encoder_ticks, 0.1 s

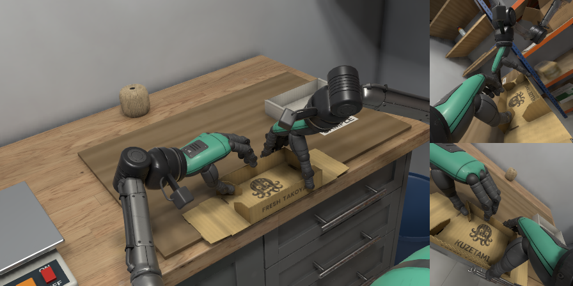R joints 67 30 -56 106 36 -91 59, 547 -52 44, 0 6 -100, 100 0 0, 96, tips 15 -14 122, 21 111 122, 4 107 125, -13 106 122, -28 102 103. L joints 61 28 -41 69 116 -72 -71, 575 40 60, 1 -59 -81, -2 81 -59, 48, tips 15 -15 124, 21 -78 125, 4 -78 125, -13 -78 122, -28 -80 109. Torso joints 238. Base. Camera -21 443 583, 73 -43 -53, -56 -83 -9
2806,2387,1408,3259,2461,1014,2715,96,15,-14,122,21,111,122,4,107,125,-13,106,122,-28,102,103,2744,2367,1584,2830,3373,1231,1245,48,15,-15,124,21,-78,125,4,-78,125,-13,-78,122,-28,-80,109,238,0,0,2048

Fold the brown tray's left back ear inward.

2804,2386,1406,3257,2462,1014,2715,93,15,-7,124,21,106,124,4,105,125,-13,104,122,-28,102,103,2767,2333,1579,2775,3365,1226,1228,46,15,-16,124,21,-78,125,3,-77,125,-13,-79,122,-27,-81,109,238,0,0,2048
